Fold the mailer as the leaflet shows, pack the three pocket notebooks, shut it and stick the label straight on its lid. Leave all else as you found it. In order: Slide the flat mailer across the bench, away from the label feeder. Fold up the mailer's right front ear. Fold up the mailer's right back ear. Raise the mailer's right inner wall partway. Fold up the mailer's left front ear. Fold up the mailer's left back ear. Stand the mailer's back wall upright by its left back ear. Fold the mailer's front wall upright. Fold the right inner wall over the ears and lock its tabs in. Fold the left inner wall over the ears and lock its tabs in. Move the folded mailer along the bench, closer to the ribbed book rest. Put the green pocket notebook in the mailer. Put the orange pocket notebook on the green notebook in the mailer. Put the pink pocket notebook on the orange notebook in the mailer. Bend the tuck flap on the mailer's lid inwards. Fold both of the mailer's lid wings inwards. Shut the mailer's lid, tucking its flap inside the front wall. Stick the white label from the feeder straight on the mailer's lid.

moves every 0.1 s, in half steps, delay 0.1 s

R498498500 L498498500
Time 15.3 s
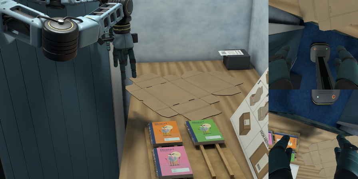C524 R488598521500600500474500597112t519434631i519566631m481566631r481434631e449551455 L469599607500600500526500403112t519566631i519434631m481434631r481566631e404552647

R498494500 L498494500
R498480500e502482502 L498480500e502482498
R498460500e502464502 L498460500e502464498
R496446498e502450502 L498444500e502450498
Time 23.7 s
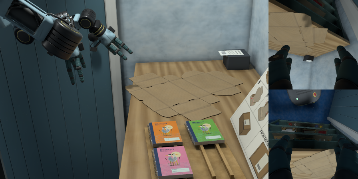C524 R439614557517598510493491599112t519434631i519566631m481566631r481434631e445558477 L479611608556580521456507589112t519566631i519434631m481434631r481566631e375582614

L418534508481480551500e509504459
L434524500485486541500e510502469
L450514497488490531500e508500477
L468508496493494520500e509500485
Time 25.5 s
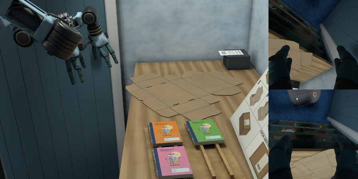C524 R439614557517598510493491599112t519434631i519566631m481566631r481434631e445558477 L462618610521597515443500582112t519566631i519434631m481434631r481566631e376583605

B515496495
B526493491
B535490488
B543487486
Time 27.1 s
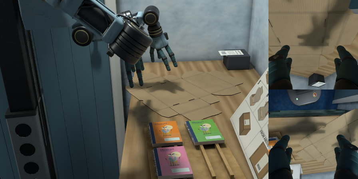C524 R498614542518598508506491599112t519434631i519566631m481566631r481434631e494558462 L528618591523597512454499589112t519566631i519434631m481434631r481566631e441583598

hold
hold
hold
hold
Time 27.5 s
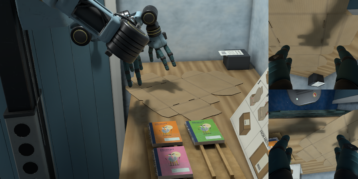C524 R497614543518598508506491599112t519434631i519566631m481566631r481434631e494558462 L527618592523597512454500589112t519566631i519434631m481434631r481566631e441583598

hold
hold
hold
hold
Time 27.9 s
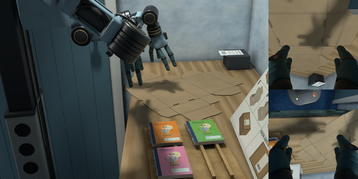C524 R497614543518598508506491599112t519434631i519566631m481566631r481434631e494558462 L527618591523597512454500589112t519566631i519434631m481434631r481566631e441583598

hold
hold
hold
hold
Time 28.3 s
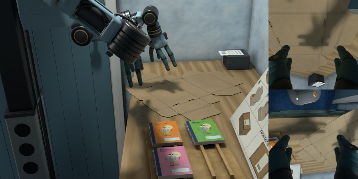C524 R498614543518598508506491599112t519434631i519566631m481566631r481434631e494558462 L527618591523597512454500589112t519566631i519434631m481434631r481566631e441583598

hold
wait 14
R494502500t500508500i500492500m500492500r500508500 L496522500498500502500
R490506499502500502500t500512500i500488500m500488500r500512500 L496548502496500504500
R486510499504500504500t500511500i500489500m500489500r500511500 L494580504497498508500
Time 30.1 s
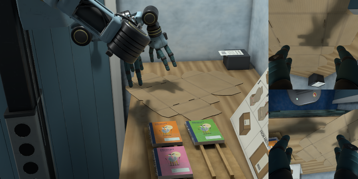C524 R497614543518598508506491599112t519436631i519564631m481564631r481436631e494558462 L527619591523597512454500589112t519566631i519434631m481434631r481566631e441583598

R484514499504498504500t500511500i500489500m500489500r500511500 L494598504495498508500
R480516499506498504500t500511500i500489500m500489500r500511500 L494600502495498508500
R476520500506498506500t500511495i500489497m500489497r500511497 L494588502494500506500
R474522498506500506500t500511488i500489491m500489491r500511491 L496566502
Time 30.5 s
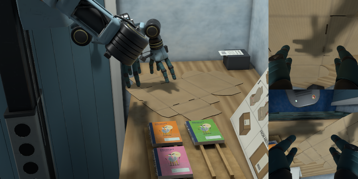C524 R495616543516598510505489599082t519452631i519550632m481550632r481450632e492559461 L527635592517598509453500588112t519566631i519434631m481434631r481566631e441583598

R472524498507498508500t500516483i500486485m500486485r500514485 L496546502
R470526498509498507500t500514485i500485483m500485483r500515483 L498532500500500500500
R468528498509498507500t500507492i500488487m500488487r500512487 L496526500500502500500
R468528498509498507500t500503499i500493497m500493497r500507497 L488518505500510500500
